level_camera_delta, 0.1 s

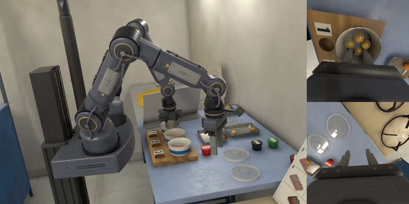R 170 481 953, 1 100 1, -50 1 -87, 49. L 27 589 1395, 0 100 1, 99 0 17, 31. Base. Camera 1472, -3 29 96, 99 11 0

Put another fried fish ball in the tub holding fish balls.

R500500500 L500500500500500500501 B500500500
